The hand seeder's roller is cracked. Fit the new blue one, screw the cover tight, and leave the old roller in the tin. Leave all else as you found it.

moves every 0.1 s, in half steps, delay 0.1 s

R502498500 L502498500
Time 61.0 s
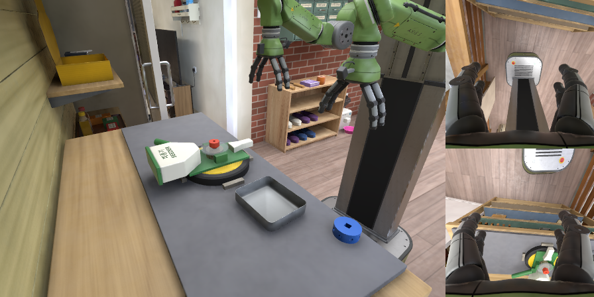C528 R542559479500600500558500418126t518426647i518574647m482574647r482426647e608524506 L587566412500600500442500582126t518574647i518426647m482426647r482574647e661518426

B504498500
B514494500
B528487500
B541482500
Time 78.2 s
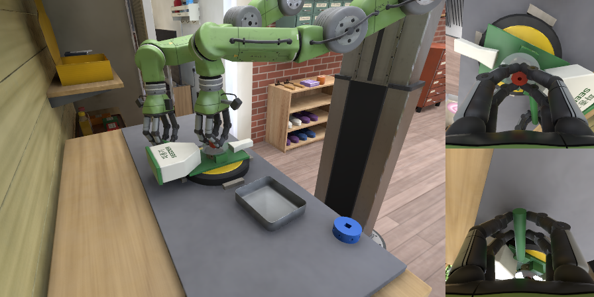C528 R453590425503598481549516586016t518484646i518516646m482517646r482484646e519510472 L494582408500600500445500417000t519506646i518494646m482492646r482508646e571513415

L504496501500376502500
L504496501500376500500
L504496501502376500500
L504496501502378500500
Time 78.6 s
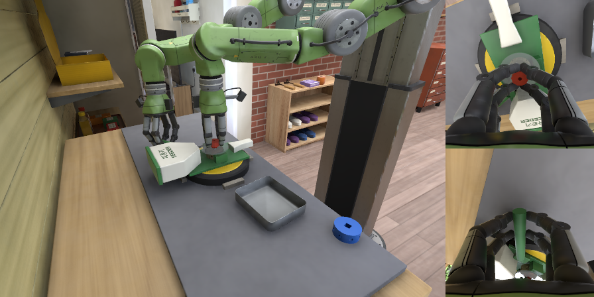C528 R453590425503598481549516586016t518484646i518516646m482517646r482484646e519510472 L494582408500600500518500402000t519506646i518494645m482492646r482508646e572515415

L504496501500378500500
L504496501500376500500
L504496501500376500500
L504496501500376500500
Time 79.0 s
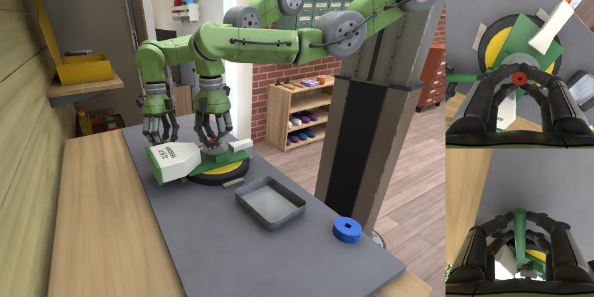C528 R453590425503598481549515586016t518484646i518516646m482517646r482484646e519510472 L494581408500600500587500450000t519506646i518494645m482493646r482508646e572516415

L504496501502376500500
L504496501501376502500
L504496501500402502500
L504496501500450500500
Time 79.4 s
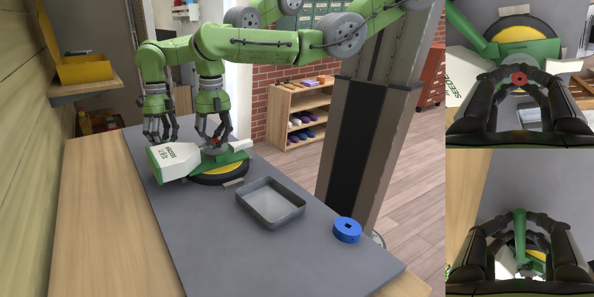C528 R453590425503598481549516586016t518484646i518516646m482517646r482484646e519510472 L494581408500600500594500535000t519506646i518494645m482492646r482508646e572516415

Ri500487495m500488496
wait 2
L504494501t499495497i500509496m500511495r500489495
Lt499501499i500501498m500503498r500497498
Lt499509501i500492501m500493500r500506500
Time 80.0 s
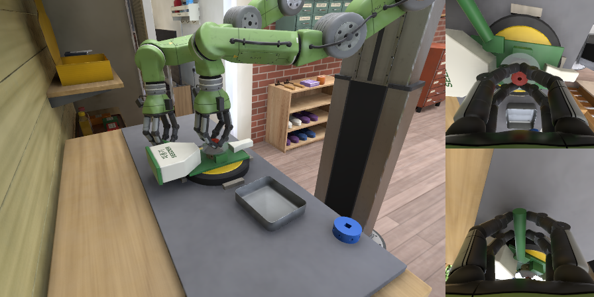C528 R453590425503598481549515586016t518484646i518516646m482517646r482484646e519510472 L494581408500600500584500555000t519506646i518494646m482492646r482508646e572516415

L504492501500508500500t500511501i500489501m500491500r500509500
L504492501500548502500t500511501i500489501m500490500r500510500
L502494500500594502500i500490501m500491501r500509501
L504500499500618500500t500501500i500496500m500496500r500503500
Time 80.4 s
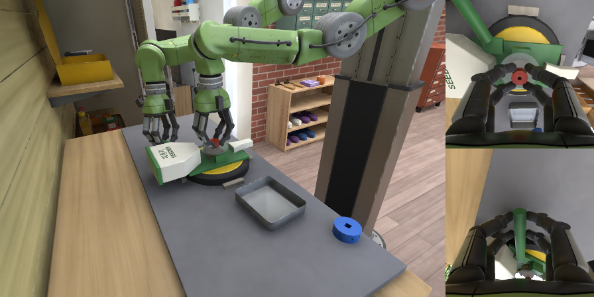C528 R453590425503598481549516586016t518484646i518516646m482517646r482484646e519510472 L494580409500600500590500544016t519517646i518485646m482485646r482516646e572516415

L504498499500622500500i500500501m500500501
L507500498500622500500i500502500m500502500r500498500
L504498499500624500500
L504498499498624500500
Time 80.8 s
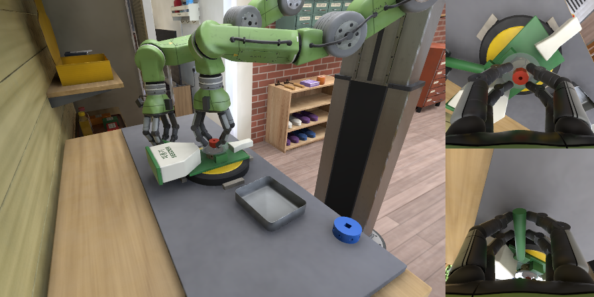C528 R453590425503598480549516586016t518484646i518516646m482517646r482484646e519510472 L494581409499600500592501461020t519518646i518481647m482481647r482519646e572516415

L504496501498624501500
L506498500500624500500
L504498499500624500500
L504498499500624500500
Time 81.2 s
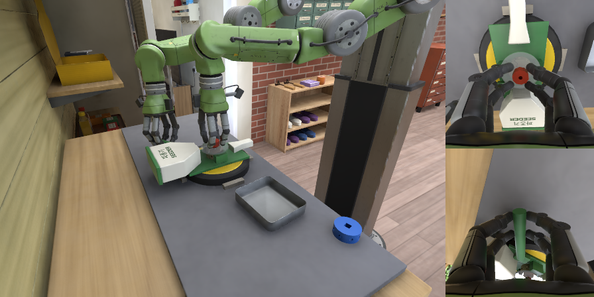C528 R453590425503598480549516586016t518484646i518516646m482517646r482484646e519510472 L494581409500600500529500404019t519518646i518482647m482482646r482517647e572515415

L504498501500624500500
L504498501500624500500
L504498499500624502500
L504498499500624502500
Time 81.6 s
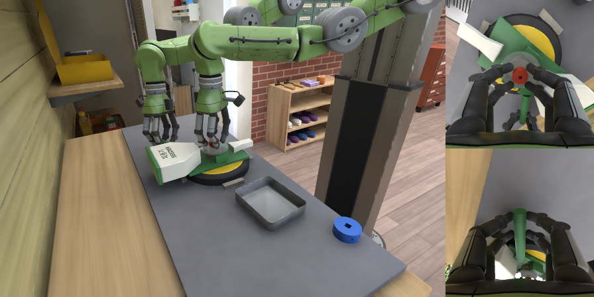C528 R453590425503598481549516586016t518484646i518516646m482517646r482484646e519510472 L494581409500600500454500411019t519518646i518482647m482482646r482517647e571513415

L504496499500624502500
L504496501500624500500
L504498499498622500500
L504498499500622502500
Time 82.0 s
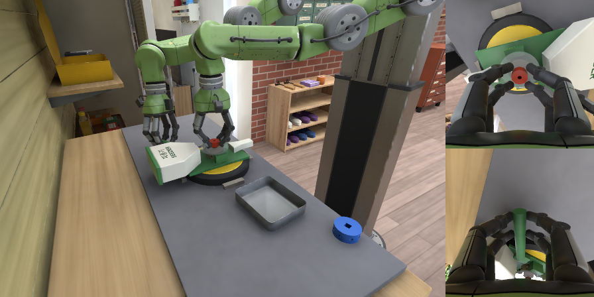C528 R453590425503598481549516586016t518484646i518516646m482517646r482484646e519510472 L494581409500600500402500478019t519518646i518482647m482482646r482517647e571512415

L504498499500624502500
L504498499500624500500
L504496501500624500500
L504498501500622500500
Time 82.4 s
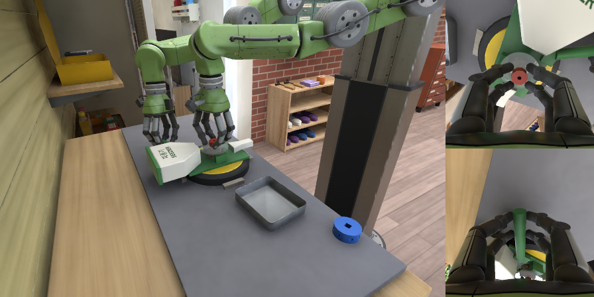C528 R453590425503598481549516586016t518484646i518516646m482517646r482484646e519510472 L494581408500600500428500569019t519518646i518482647m482482646r482517647e571510415

L504498499500622502500
L504498499500624502500
L504498499500616500500
Re495498497 L504496501500574500500e492478498
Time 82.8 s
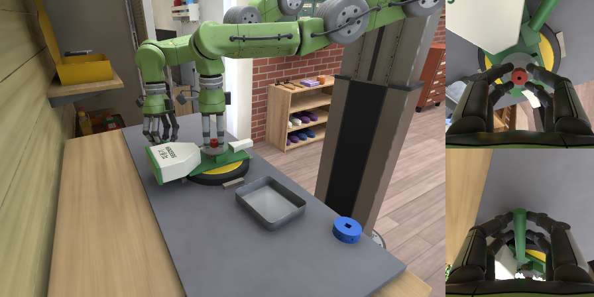C528 R453590425503598480549516586016t518484646i518516646m482517646r482484646e519510472 L494581409500600500496500600019t519518646i518482647m482482646r482517647e571509415

L504496501500530500500
hold
hold
hold
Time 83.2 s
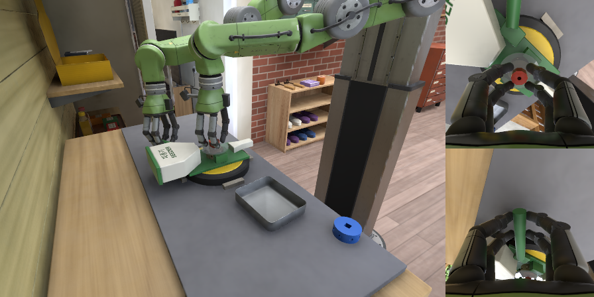C528 R453590425503598481549515586016t518484646i518516646m482517646r482484646e519510472 L494581409500600500539500592019t519518646i518482647m482482646r482517647e571506415

hold
hold
L506496500
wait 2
L504498501
hold
Lt500495500i500505500m500505500r500495500
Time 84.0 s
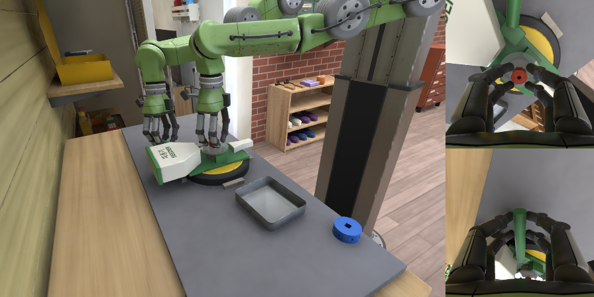C528 R453590425503598481549516586016t518484646i518516646m482517646r482484646e519510472 L494581409500600500539500592019t519518646i518482647m482482646r482517647e571506415

L504500499
Lt500495500i500505500r500495500
L502502499t500495500i500506500m500505500r500495500
Lt500495500i500506500m500499500r500495500
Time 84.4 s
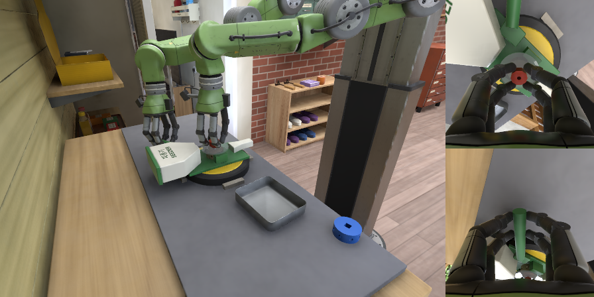C528 R453590425503598480549516586016t518484646i518516646m482517646r482484646e519510472 L494581409500600500539500592011t519513646i518486647m482486647r482514647e571506415

Lt500495500i500506500m500499500r500499500
L504498501500474502500t500495500i500506500
L504498499500426500500t500499500i500503499m500502500r500497499
L504498499500390500500t500497498i500508496m500508497r500491497
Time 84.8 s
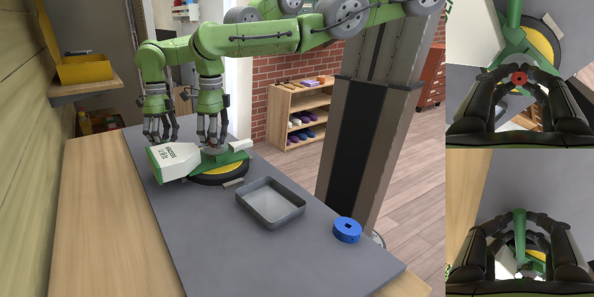C528 R453590425503598480549516586016t518484646i518516646m482517646r482484646e519510472 L494581409500600500533500594001t519508647i518491648m482486647r482512647e571506415

L504498499500380500500t500494496i500511494m500513495r500487495
L504498499500378500500t500492495i500513493m500514494r500485493
L504496499500376500500t500493496i500512494m500512495r500487494
L506496500500376502500
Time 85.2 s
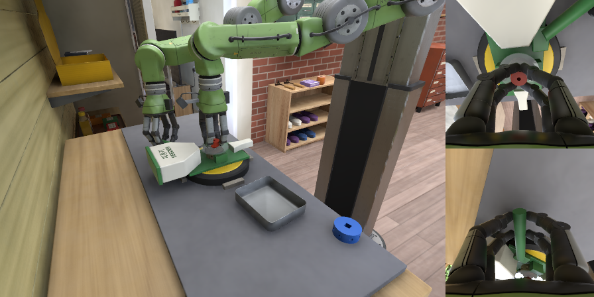C528 R453590425503598481549515586016t518484646i518516646m482517646r482484646e519510472 L494581409500600500455500589000t519506646i518494646m482488646r482509646e571509415

L506496501500376502500
L506496501500376500500
L506496501502378500500
L505496503500376500500
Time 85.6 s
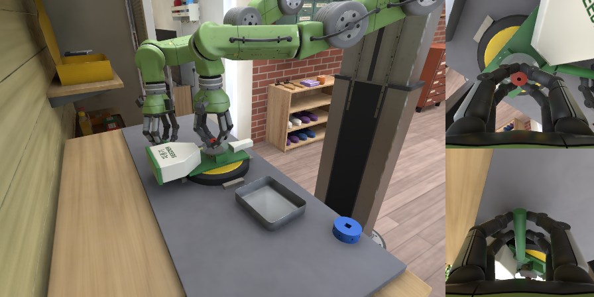C528 R453590425503598481549515586016t518484646i518516646m482517646r482484646e519510472 L494581408500600500403500523000t519506645i518494646m482489646r482509646e571511415

L505496503500376500500
L503496503500378500500i500511495
L503496503502378500500
L503496503502376500500
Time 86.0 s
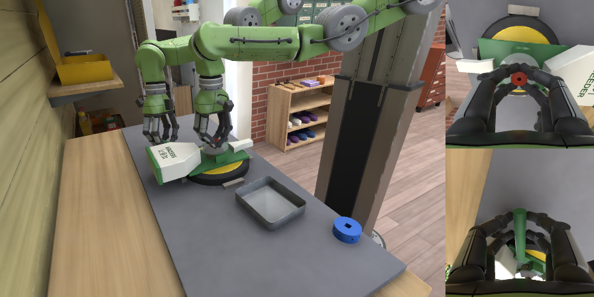C528 R453590425503598481549515586016t518484646i518516646m482517646r482484646e519510472 L494581408500600500420500440000t519506645i518494646m482489646r482509646e572513415

L503496503500376500500
L501496502500376500500
L501496502500378500500
L501494502502378500500m500510496r500487494
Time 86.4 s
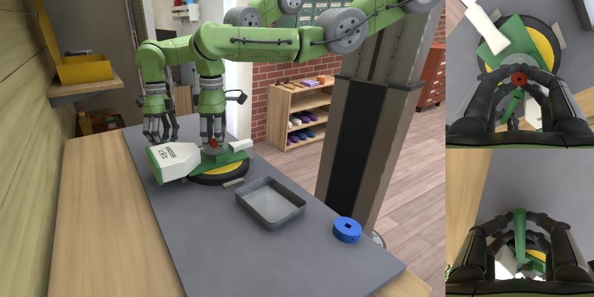C528 R453590425503598481549516586016t518484646i518516646m482517646r482484646e519510472 L494581408500600500495500400000t519507645i518494646m482489646r482509646e572514415

L501496502502376500500
L501496502500376502500
Re493486496 L500494502500378500500e496502501
L500494500500378500500
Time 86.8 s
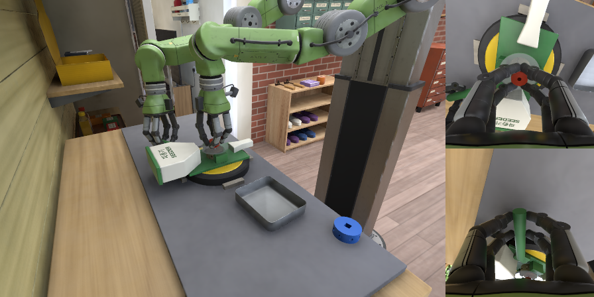C528 R453590425503598481549516586016t518484646i518516646m482517646r482484646e519510472 L494581408500600500566500424000t519507645i518495646m482489646r482509646e572515415

L500496500502376500500i500510495
L500496500500376502500
L502494500500376502500
L502494499500404502500
